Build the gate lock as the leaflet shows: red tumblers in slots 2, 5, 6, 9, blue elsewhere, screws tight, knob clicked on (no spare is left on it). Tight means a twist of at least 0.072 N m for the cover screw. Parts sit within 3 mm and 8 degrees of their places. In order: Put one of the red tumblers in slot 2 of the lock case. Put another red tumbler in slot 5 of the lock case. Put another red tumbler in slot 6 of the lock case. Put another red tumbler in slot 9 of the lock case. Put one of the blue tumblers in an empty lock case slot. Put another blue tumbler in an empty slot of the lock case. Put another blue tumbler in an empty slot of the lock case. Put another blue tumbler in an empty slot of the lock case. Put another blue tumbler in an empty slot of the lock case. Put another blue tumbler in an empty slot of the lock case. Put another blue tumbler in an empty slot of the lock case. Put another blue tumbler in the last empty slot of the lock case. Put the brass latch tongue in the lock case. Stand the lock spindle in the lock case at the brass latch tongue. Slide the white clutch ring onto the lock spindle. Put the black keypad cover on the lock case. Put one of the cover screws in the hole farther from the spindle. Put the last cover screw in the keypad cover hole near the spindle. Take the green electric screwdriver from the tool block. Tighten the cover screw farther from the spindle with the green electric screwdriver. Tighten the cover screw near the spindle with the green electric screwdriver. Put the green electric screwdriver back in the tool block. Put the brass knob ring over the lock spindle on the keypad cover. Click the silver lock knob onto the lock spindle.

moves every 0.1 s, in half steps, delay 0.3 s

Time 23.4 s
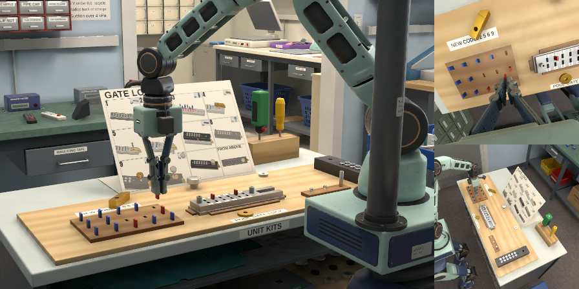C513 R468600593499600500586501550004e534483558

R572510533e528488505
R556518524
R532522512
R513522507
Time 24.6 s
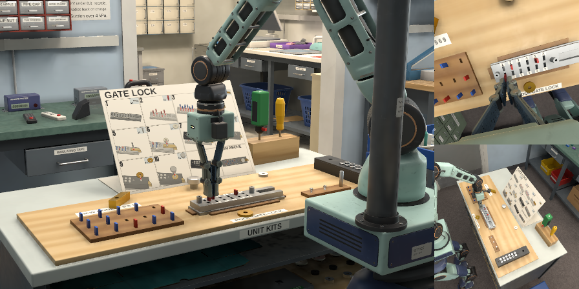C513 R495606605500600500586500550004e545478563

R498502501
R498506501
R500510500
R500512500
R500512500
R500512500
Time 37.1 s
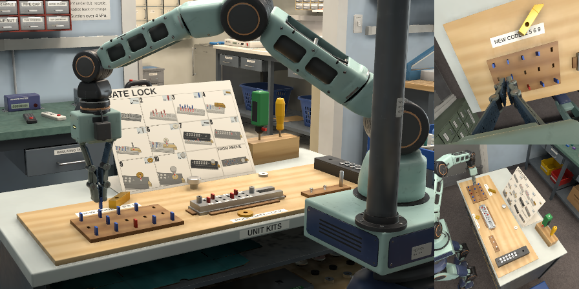C513 R436600582499600500586501550004e513504554

R596498555
R596500553
R597500555
R596498555
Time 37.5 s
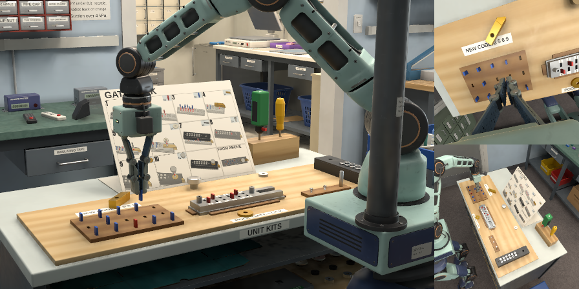C513 R457600594499600500586501550004e525491558

R592500554
R583506548
R569514538
R542522523e503500505
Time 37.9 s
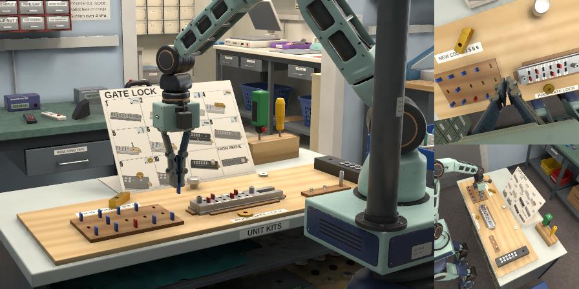C513 R478600606499600500586501550004e537483563

R516526510
R503520503
R502512500
hold
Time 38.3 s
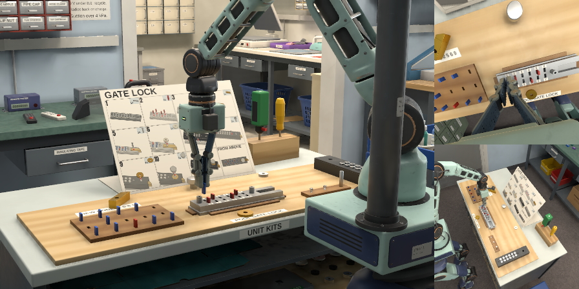C513 R490603613500600499586501550004e542480566

hold
hold
hold
hold
R500502500
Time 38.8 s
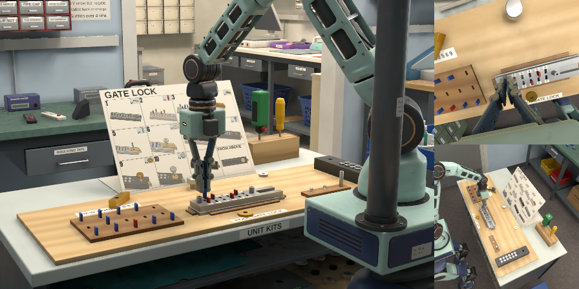C513 R490606613500600500586500550004e540481566

R500504502
R500506502
R498508500
R500512500
R500512500
R500512498
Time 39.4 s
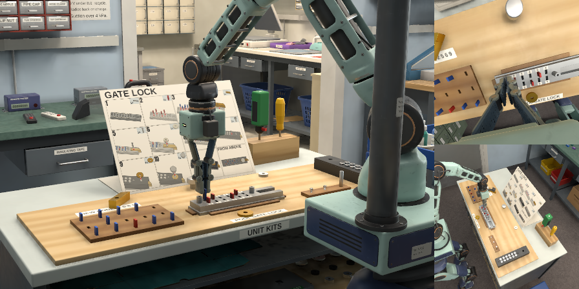C513 R490607613500600500586500550004e540481566

R500512498
R500512500
hold
R500502500
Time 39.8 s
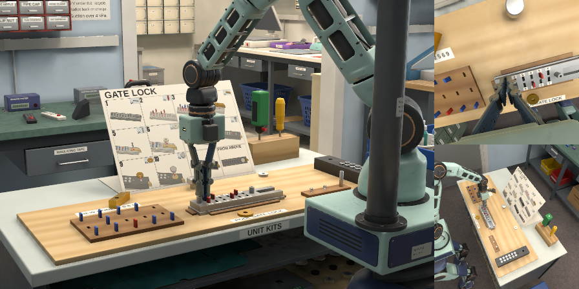C513 R490609613500600500586500550004e538482567

hold
hold
R500500500500500500510
R500500500500500500503
hold
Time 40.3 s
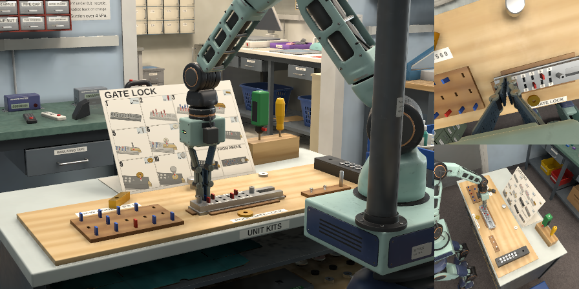C513 R490610613500600500586500550004e538483567

hold
hold
hold
hold
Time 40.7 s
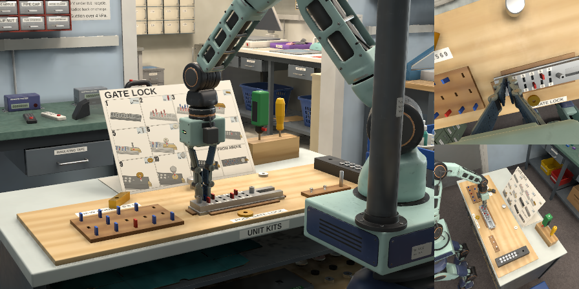C513 R490610613500600500586500550008e538483567

R500482500
R496466499500500500516
R477464492
R455472483
R428486474
R411496469
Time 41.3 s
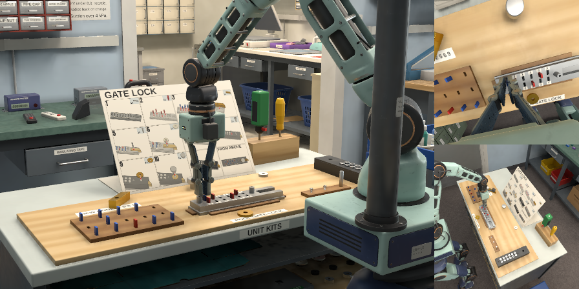C513 R490607613500600500586500550008e540482567

R402500465
R402502465
R403502465
R402502465
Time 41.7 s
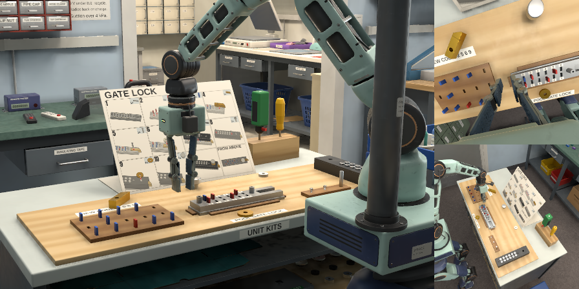C513 R476603608500600500586500550024e534485564

R400500465
R402502465
R409504469
R420510472
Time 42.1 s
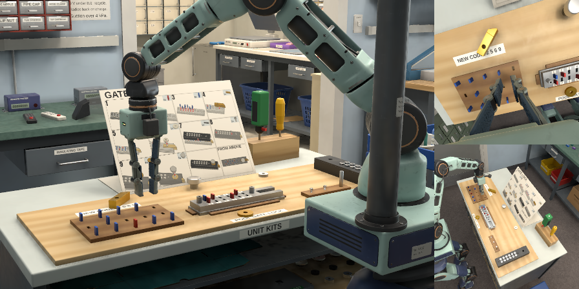C513 R455603600501600500586499550024e523494562

R447528481
R473542491
R488538497e487520495
R496526501
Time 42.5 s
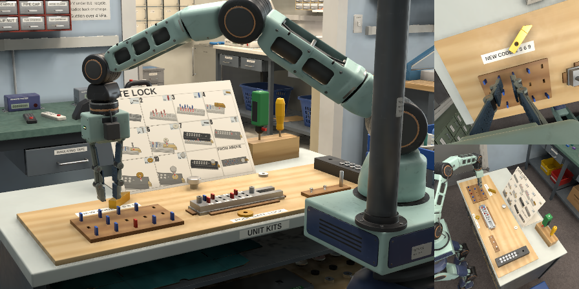C513 R435604593501600500586499550024e512507562

R500514500
hold
R502500500
hold
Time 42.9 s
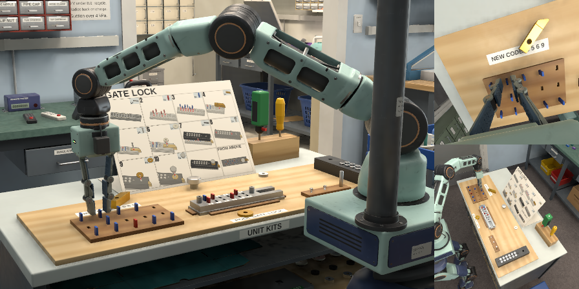C513 R431611592500600500586500550024e508513561

R500500500500500500476
hold
hold
hold
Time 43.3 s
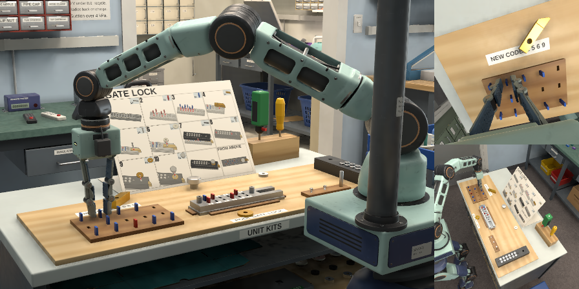C513 R431612592500600500586500550024e508513561

hold
hold
hold
hold
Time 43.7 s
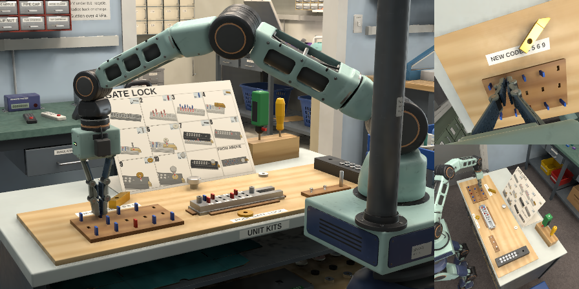C513 R431612592500600500586500550004e508513561

R500482500
R502462500
R513446505
R530444512
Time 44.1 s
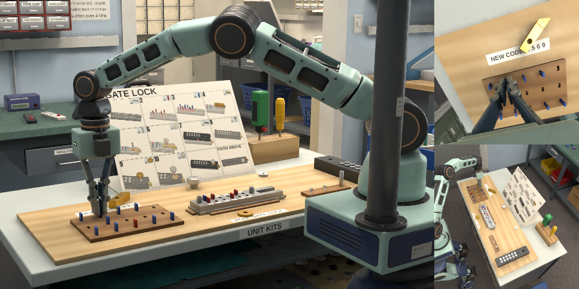C513 R431612592500600500586500550004e508513561

R562460524
R591482533
R604494536
R604498536
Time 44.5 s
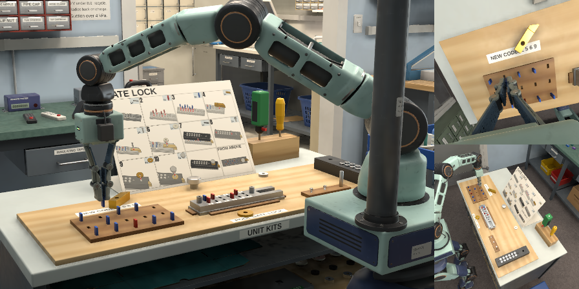C513 R434602593500600500586500550004e512507561

R604500538
R604500538
R606498539e553460503
R606498537500498498500
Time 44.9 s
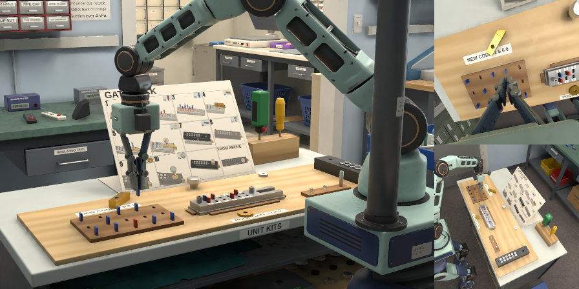C513 R455600601499600500586501550004e525492562

R604498538
R602500538
R593506534
R576514527
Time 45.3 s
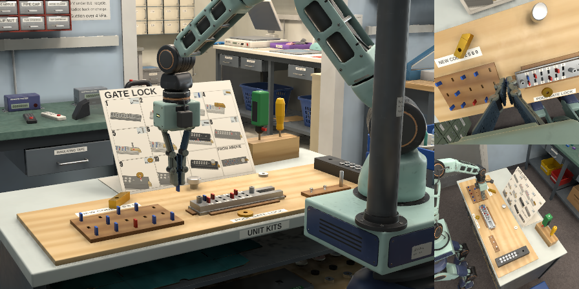C513 R478600609499600500586501551004e537483564

R545522517
R519526507
R504522501
R500512500
